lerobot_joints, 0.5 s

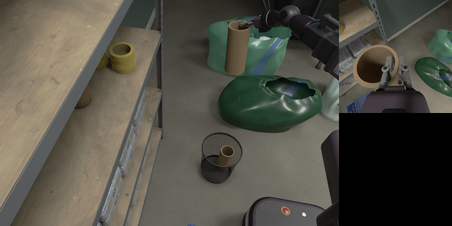R joints -37 43 45 23 -36 -28, 602 473 1130, 51 67 -54, 80 -60 0, 11. Torso joints 735. Camera -421 604 1743, 62 11 -77, 19 -98 2
{"j1.pos": -37.0, "j2.pos": 43.1, "j3.pos": 44.9, "j4.pos": 23.2, "j5.pos": -36.0, "j6.pos": -27.9, "grip.pos": 16, "t1.pos": 735.4}

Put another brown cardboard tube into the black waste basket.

{"j1.pos": -37.0, "j2.pos": 43.0, "j3.pos": 44.8, "j4.pos": 23.2, "j5.pos": -35.9, "j6.pos": -27.9, "grip.pos": 0, "t1.pos": 701.0}
